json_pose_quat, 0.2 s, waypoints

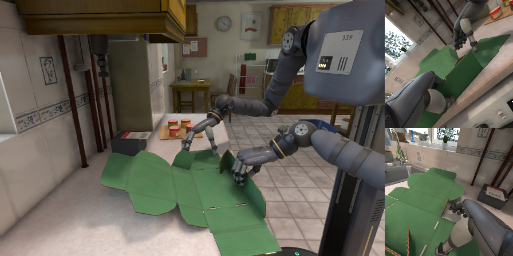R 478 -149 963, 11 48 -87, 99 -3 11, 94, tips 15 -6 124, 21 102 125, 4 102 125, -12 103 121, -28 97 106. L 397 16 935, 27 -7 -96, -90 35 -27, 0, tips 15 -41 123, 20 -55 124, 4 -50 125, -12 -47 120, -27 -51 109. Base. Camera 680 547 1305, -22 -92 -32, -97 24 -1
{"right": {"position": [0.478, -0.149, 0.963], "rotation": [0.136, -0.686, -0.681, -0.217], "gripper": 0.094, "thumb": [0.015, -0.006, 0.124], "index": [0.021, 0.102, 0.125], "middle": [0.004, 0.102, 0.125], "ring": [-0.012, 0.103, 0.121], "little": [-0.028, 0.097, 0.106]}, "left": {"position": [0.397, 0.016, 0.935], "rotation": [0.089, -0.560, 0.817, -0.107], "gripper": 0.000, "thumb": [0.015, -0.041, 0.123], "index": [0.020, -0.055, 0.124], "middle": [0.004, -0.050, 0.125], "ring": [-0.012, -0.047, 0.120], "little": [-0.027, -0.051, 0.109]}, "base": [0.000, 0.000, 0.000]}

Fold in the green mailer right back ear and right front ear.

{"right": {"position": [0.485, -0.152, 0.976], "rotation": [0.121, -0.639, -0.733, -0.200], "gripper": 0.081, "thumb": [0.015, -0.004, 0.125], "index": [0.021, 0.090, 0.125], "middle": [0.004, 0.089, 0.125], "ring": [-0.012, 0.089, 0.121], "little": [-0.028, 0.089, 0.109]}, "left": {"position": [0.400, 0.013, 0.924], "rotation": [0.086, -0.560, 0.818, -0.103], "thumb": [0.019, -0.069, 0.109], "index": [0.020, -0.040, 0.118], "middle": [0.005, -0.042, 0.121], "ring": [-0.012, -0.045, 0.119]}, "base": [0.000, 0.000, 0.001]}
